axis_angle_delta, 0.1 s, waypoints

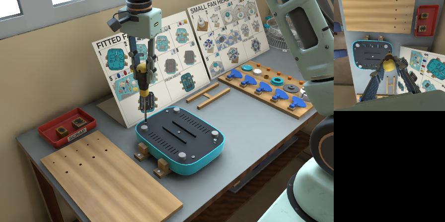R 582 -52 1019, 0 0 -100, 97 25 0, 31. Base. Camera -25 461 1469, 57 -57 -59, -71 -70 -1

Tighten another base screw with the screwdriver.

position: -0.1 0.1 -0.3; rotation: -0.12 -0.06 -0.99 0.2; gripper: 2.2
base: 0.0 0.0 0.0
